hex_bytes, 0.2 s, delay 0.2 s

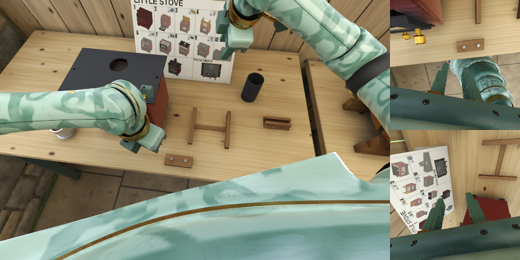R 80 348 424, -14 92 36, 3 36 -93, 40. L -122 467 188, 4 100 8, 89 1 -45, 26. Base. Head -14 64. Camera 655, 0 90 44, 100 0 0

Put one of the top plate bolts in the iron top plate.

9E085B7A8839868794A31867870A047FE79F691C3C800800800800800
